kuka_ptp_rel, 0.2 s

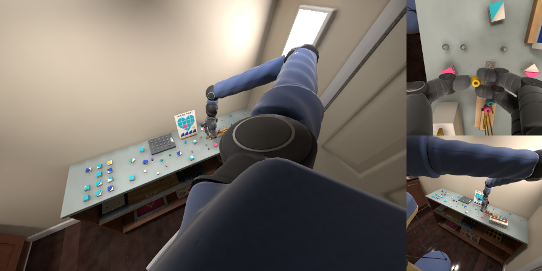R joints 70 93 -102 108 -59 -8 136, 424 -718 75, 0 1 -100, 83 -55 -1, 6, tips 0 -16 158, 15 13 160, -15 12 160. Torso joints 915. Base. Head -58 48. Camera 94 -79 879, 35 -57 -75, -85 -52 0

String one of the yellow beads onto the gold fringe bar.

PTP_REL {A1 -0.18, A2 1.51, A3 1.81, A4 -3.32, A5 -1.32, A6 2.28, A7 -4.51}
GRIP(3.5)
